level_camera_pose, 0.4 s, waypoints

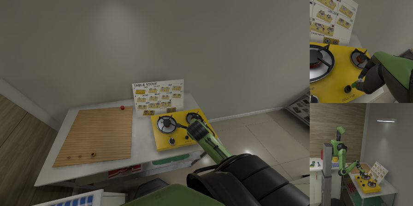R 221 598 303, 0 100 0, 53 0 85, 3, tips 15 33 124, 16 57 126, 7 45 63, -11 43 56. Base. Head -18 48. Camera 1614, 0 74 67, 100 0 0
R555649326500600500553500585003t500500500i500500500m500500500r500500500 B500500500 E500500

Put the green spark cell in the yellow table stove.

R555657326500600500543500590000t501512496i502488495
